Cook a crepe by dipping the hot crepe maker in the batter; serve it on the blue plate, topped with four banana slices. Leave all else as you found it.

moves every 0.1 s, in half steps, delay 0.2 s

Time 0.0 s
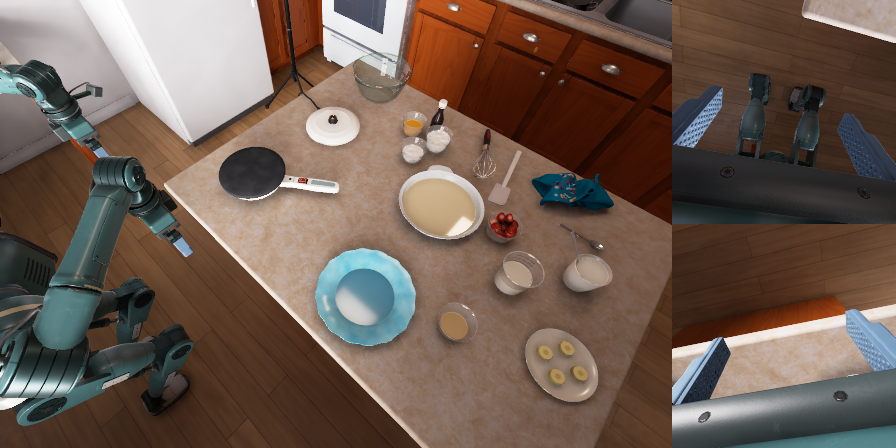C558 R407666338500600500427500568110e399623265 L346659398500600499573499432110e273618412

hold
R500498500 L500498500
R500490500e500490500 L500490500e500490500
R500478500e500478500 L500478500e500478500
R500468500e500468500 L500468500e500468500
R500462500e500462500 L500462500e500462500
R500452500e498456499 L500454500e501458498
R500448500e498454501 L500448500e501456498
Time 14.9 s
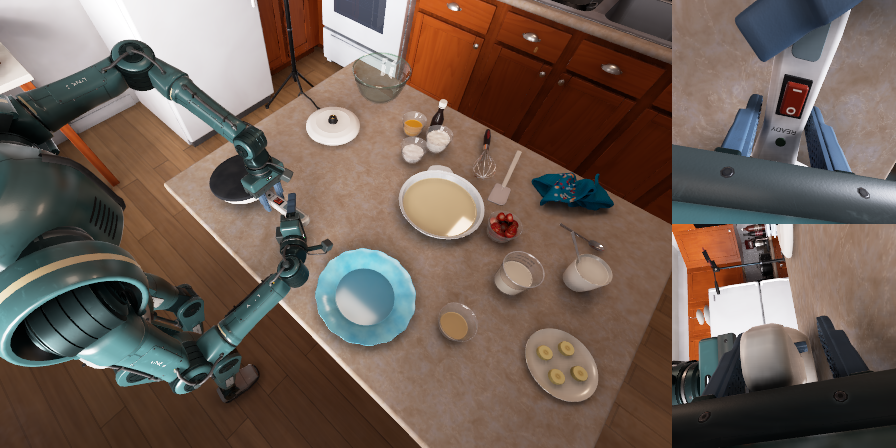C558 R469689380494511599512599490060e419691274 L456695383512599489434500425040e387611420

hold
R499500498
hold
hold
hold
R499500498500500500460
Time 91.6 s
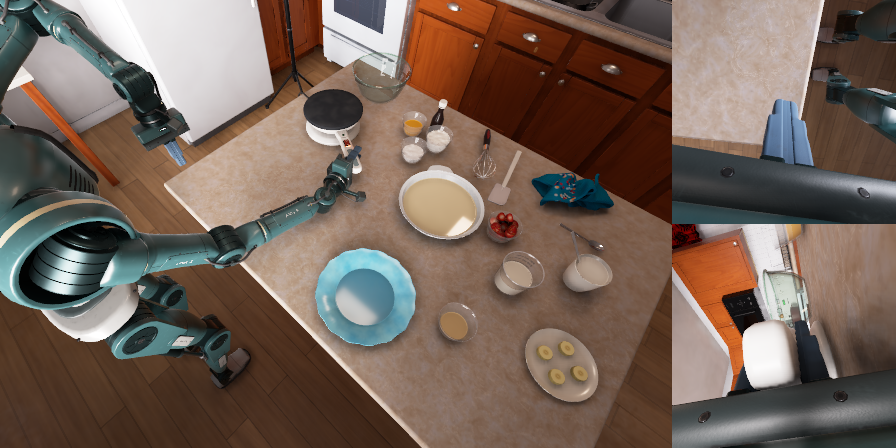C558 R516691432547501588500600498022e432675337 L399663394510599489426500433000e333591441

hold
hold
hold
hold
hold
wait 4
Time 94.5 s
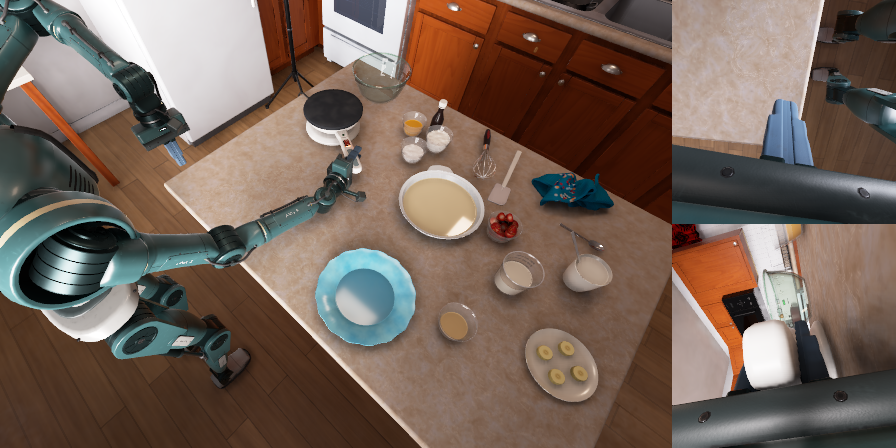C558 R516691432547501588500600498022e432675337 L399663394510599489426500433000e333591441

hold
hold
hold
hold
hold
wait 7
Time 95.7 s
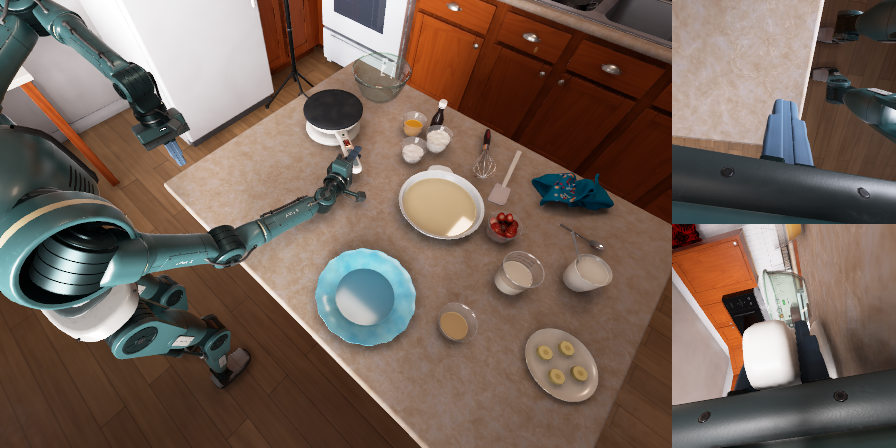C558 R516691432547501588500600498022e432675337 L399663394510599489426500433000e333591441

hold
hold
hold
hold
hold
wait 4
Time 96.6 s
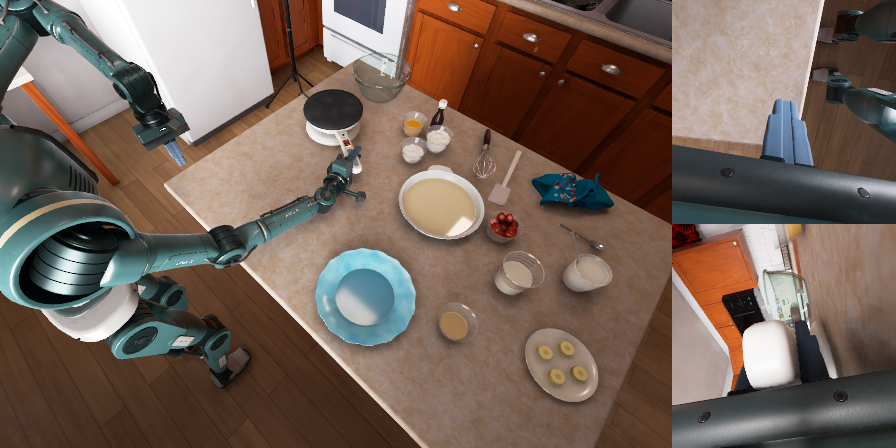C558 R515691432547501588500600498022e432675337 L399663394510599489426500433000e333591441

hold
hold
hold
hold
hold
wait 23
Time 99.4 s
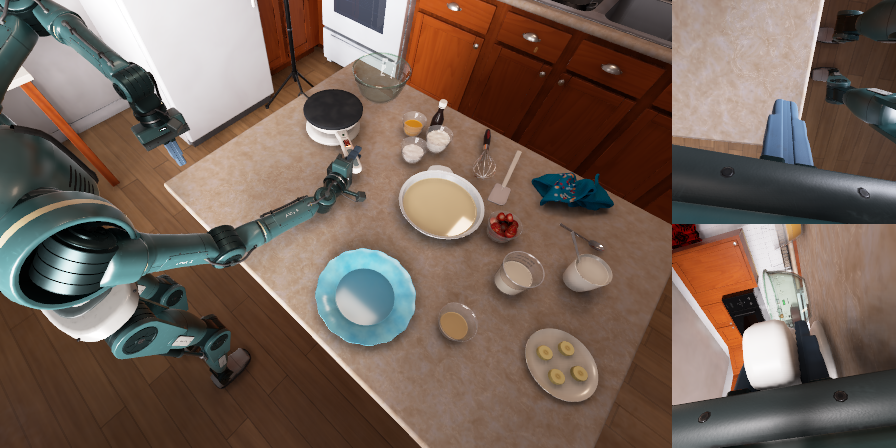C558 R515691432547501588500600498022e432675337 L399663394510599489426500433000e333591441

hold
hold
hold
hold
hold
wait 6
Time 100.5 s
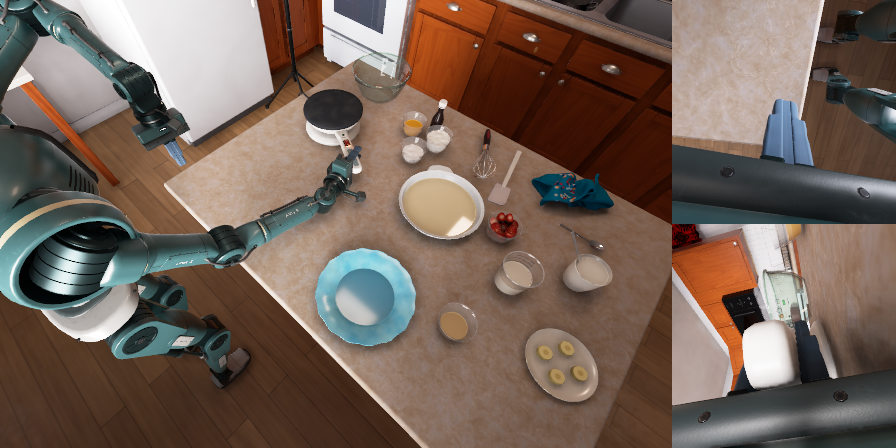C558 R516691432547501588500600498022e432675337 L399663394510599489426500433000e333591441

hold
hold
hold
hold
hold
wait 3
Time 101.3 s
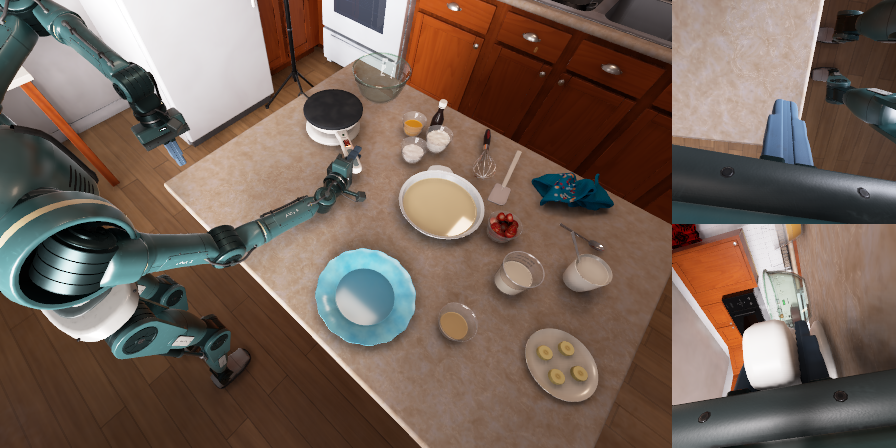C558 R515691432547501588500600498022e432675337 L399663394510599489426500433000e333591441

hold
hold
hold
hold
hold
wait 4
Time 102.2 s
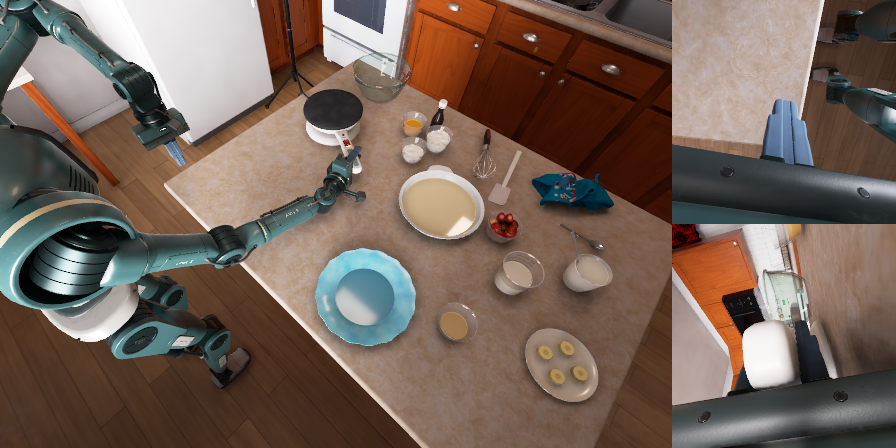C558 R515691432547501588500600498022e432675337 L399663394510599489426500433000e333591441

hold
hold
hold
hold
hold
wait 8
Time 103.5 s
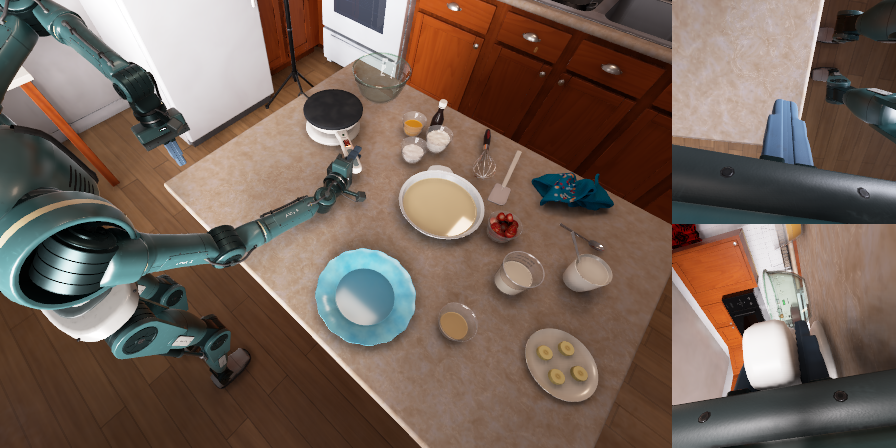C558 R516691432547501588500600498022e432675337 L399663394510599489426500433000e333591441

hold
hold
hold
hold
hold
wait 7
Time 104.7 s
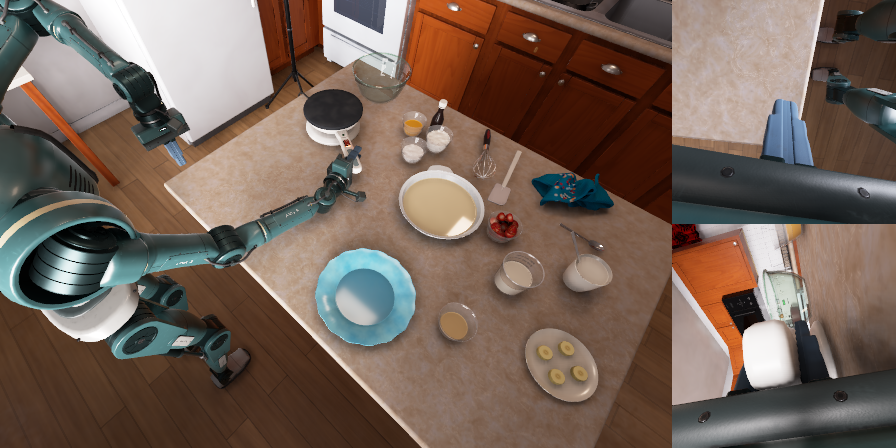C558 R516691432547501588500600498022e432675337 L399663394510599489426500433000e333591441

hold
hold
hold
hold
hold
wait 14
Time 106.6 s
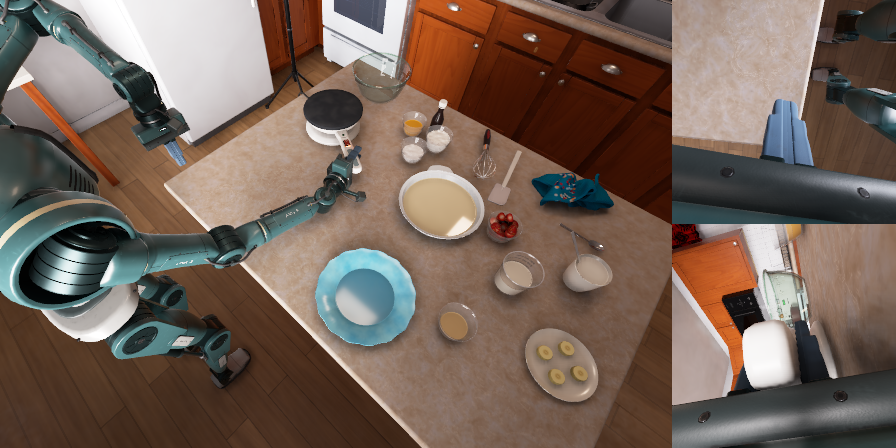C558 R516691432547501588500600498022e432675337 L399663394510599489426500433000e333591441

hold
hold
hold
hold
hold
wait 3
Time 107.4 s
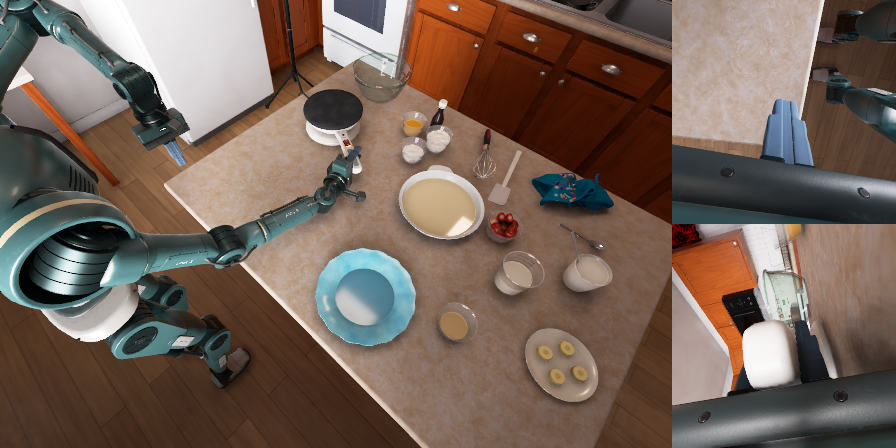C558 R515691432547501588500600498022e432675337 L399663394510599489426500433000e333591441

hold
hold
hold
hold
hold
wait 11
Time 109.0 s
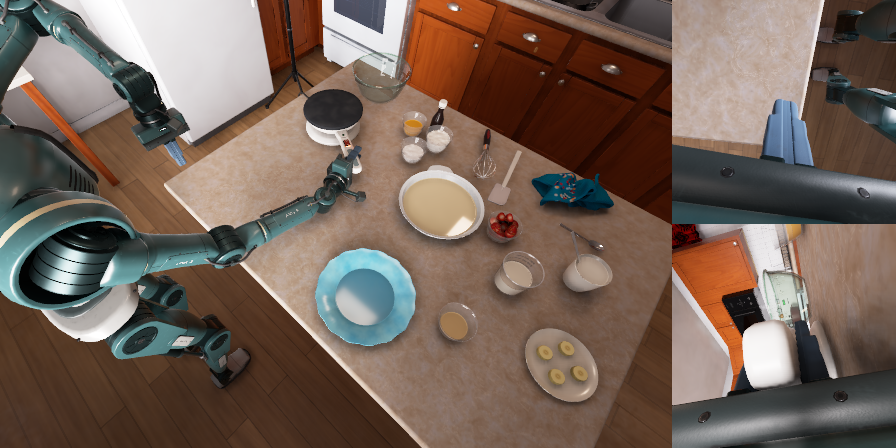C558 R516691432547501588500600498022e432675337 L399663394510599489426500433000e333591441

hold
hold
hold
hold
hold
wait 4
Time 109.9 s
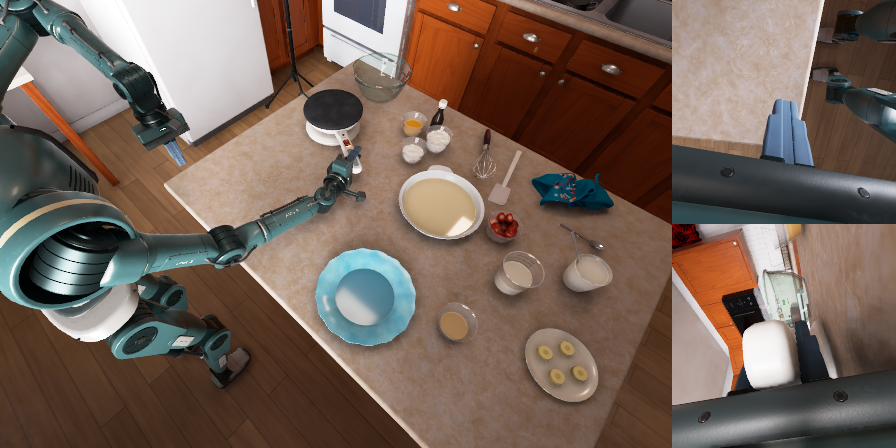C558 R515691432547501588500600498022e432675337 L399663394510599489426500433000e333591441

hold
hold
hold
hold
hold
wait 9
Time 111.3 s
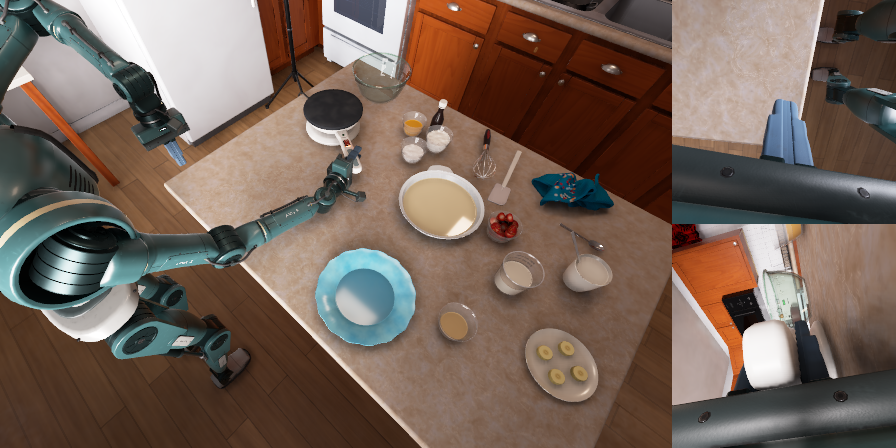C558 R515691432547501588500600498022e432675337 L399663394510599489426500433000e333591441

hold
hold
hold
hold
hold
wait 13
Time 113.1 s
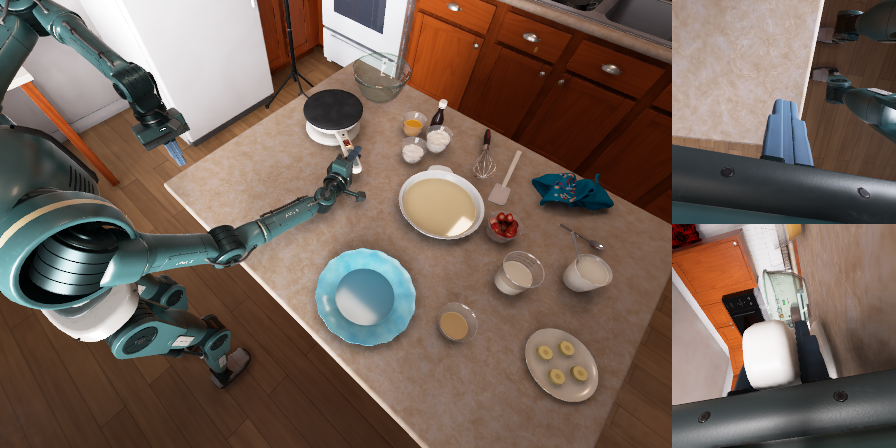C558 R516691432547501588500600498022e432675337 L399663394510599489426500433000e333591441

hold
hold
hold
hold
hold
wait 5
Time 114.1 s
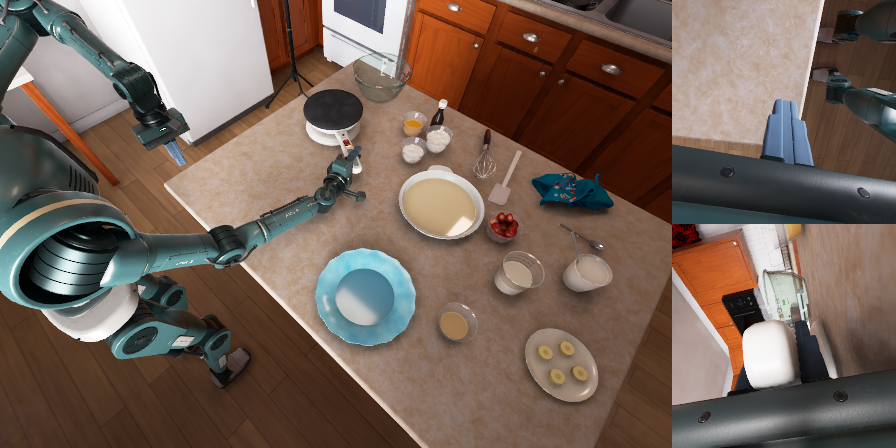C558 R515691432547501588500600498022e432675337 L399663394510599489426500433000e333591441

hold
hold
hold
hold
hold
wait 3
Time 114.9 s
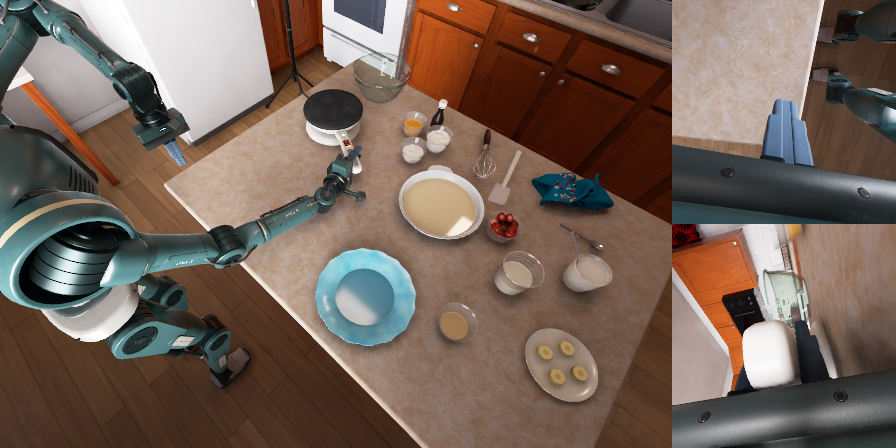C558 R516691432547501588500600498022e432675337 L399663394510599489426500433000e333591441

hold
hold
hold
hold
hold
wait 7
